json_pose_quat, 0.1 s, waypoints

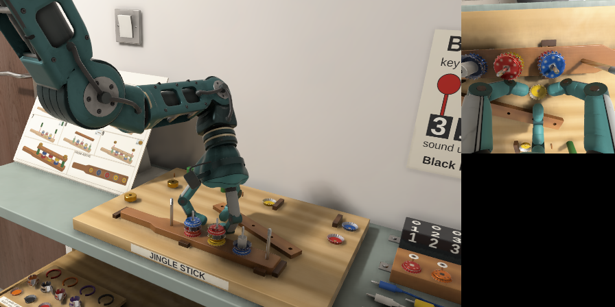R 441 -114 35, -4 3 -100, 52 86 0, 35, tips 0 -26 136, 22 13 137, -22 13 137. Base. Camera -133 -460 414, 82 46 -33, 50 -86 5
{"arm": {"position": [0.441, -0.114, 0.035], "rotation": [0.025, -0.268, -0.963, -0.008], "gripper": 0.035, "thumb": [0.000, -0.026, 0.136], "index": [0.022, 0.013, 0.137], "middle": [-0.022, 0.013, 0.137]}, "base": [0.000, 0.000, 0.000]}

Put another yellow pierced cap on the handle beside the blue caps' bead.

{"arm": {"position": [0.441, -0.114, 0.030], "rotation": [0.025, -0.268, -0.963, -0.007], "gripper": 0.034}}
